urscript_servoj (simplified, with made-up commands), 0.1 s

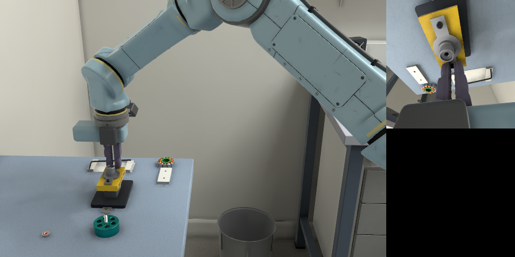R joints 44 52 18 77 -34 63 -128, 575 -343 63, 1 0 -100, 100 -2 1, 6. Torso joints 534. Base. Camera 360 487 502, 6 -92 -40, -100 -6 -1
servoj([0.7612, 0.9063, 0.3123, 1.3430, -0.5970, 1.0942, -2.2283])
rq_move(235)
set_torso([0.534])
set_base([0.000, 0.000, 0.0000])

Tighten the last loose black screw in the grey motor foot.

servoj([0.6984, 0.8908, 0.2028, 1.3493, -0.4848, 1.0713, -1.8016])
rq_move(255)
